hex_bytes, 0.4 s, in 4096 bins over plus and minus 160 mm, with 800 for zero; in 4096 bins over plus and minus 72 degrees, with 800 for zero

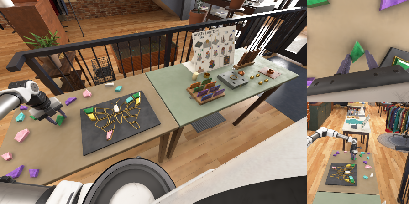R -509 541 337, 0 100 0, 59 0 81, 43. Base. Camera 575, 0 76 65, 100 0 0

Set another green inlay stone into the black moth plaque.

5FFA66696801803915B80800800800
